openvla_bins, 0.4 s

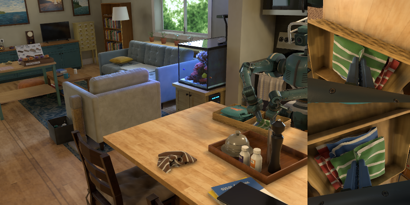R 672 103 1932, 45 82 36, 68 -58 45, 4. L 729 122 1871, 18 73 66, -69 57 -44, 4. Base. Camera 843, -5 -94 -33

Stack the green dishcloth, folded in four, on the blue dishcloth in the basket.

122 136 125 130 129 124 0 121 136 124 131 129 124 0 128 128 128
